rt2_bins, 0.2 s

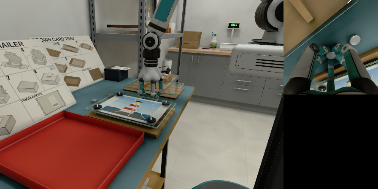R 476 134 17, 0 0 -100, -12 99 0, 21, tips 0 -18 145, 18 -6 145, 11 15 145, -11 15 145, -17 -6 145. Base. Camera 116 820 315, 48 -81 -34, -86 -51 3

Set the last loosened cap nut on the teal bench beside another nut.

0 127 128 127 128 128 127 245 128 126 129 131 128 129 130 131 130 126 130 130 125 127 130 128 128 128
